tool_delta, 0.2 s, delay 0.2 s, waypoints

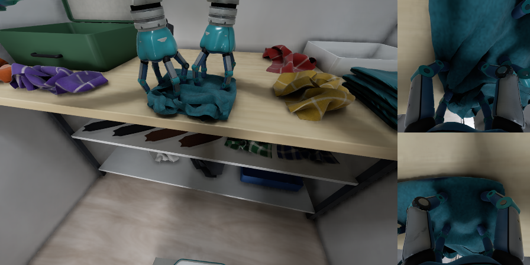R 39 159 395, -8 100 0, 50 4 -87, 80, tips 0 -46 123, 48 0 123, 0 47 123, -46 0 123. L -77 159 346, 11 99 5, 82 -12 56, 68, tips 0 42 123, 41 0 123, 0 -39 123, -42 0 123. Base. Head 5 42. Camera 982, 0 67 74, 100 0 0

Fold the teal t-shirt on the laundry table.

R484515503500499500501t500500500i499500500m500501500r500500500 L482482501500500499507t500500500i500500500m500493501r499500500 B499500500 E500499
